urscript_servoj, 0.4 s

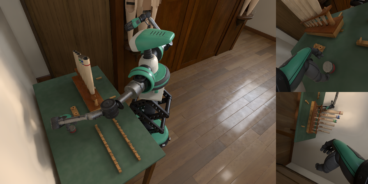R joints 129 117 -73 116 -51 80 84, 350 -446 416, 83 -12 -55, 11 99 -5, 49, tips 15 15 125, 21 79 125, 4 79 126, -13 79 122, -28 81 109. L joints 92 71 -99 51 138 -82 -101, 481 521 73, 1 -3 -100, -30 95 -4, 66, tips 15 -6 124, 24 -87 125, 6 -87 125, -10 -40 66, -22 -39 60. Torso joints 218. Base. Camera -97 1049 1093, 14 -70 -70, -97 -25 6
servoj([2.2429, 2.0465, -1.2741, 2.0169, -0.8973, 1.3909, 1.4691]) # right
rq_move(125) # right
set_thumb([0.015, 0.015, 0.125]) # right
set_index([0.021, 0.079, 0.125]) # right
set_middle([0.004, 0.079, 0.126]) # right
set_ring([-0.013, 0.079, 0.122]) # right
set_little([-0.028, 0.081, 0.109]) # right
servoj([1.6116, 1.2437, -1.7298, 0.8871, 2.4005, -1.4362, -1.7711]) # left
rq_move(79) # left
set_thumb([0.015, -0.006, 0.124]) # left
set_index([0.024, -0.087, 0.125]) # left
set_middle([0.006, -0.087, 0.125]) # left
set_ring([-0.010, -0.040, 0.066]) # left
set_little([-0.022, -0.039, 0.060]) # left
set_torso([0.218])
set_base([0.000, 0.000, 0.0000])

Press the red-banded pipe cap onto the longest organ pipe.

set_index([0.021, 0.078, 0.125]) # right
set_ring([-0.013, 0.080, 0.122]) # right
servoj([1.5950, 1.2385, -1.7278, 0.8811, 2.4051, -1.4247, -1.7807]) # left
set_middle([0.006, -0.088, 0.125]) # left
set_little([-0.021, -0.039, 0.059]) # left
set_base([0.000, 0.000, -0.0002])
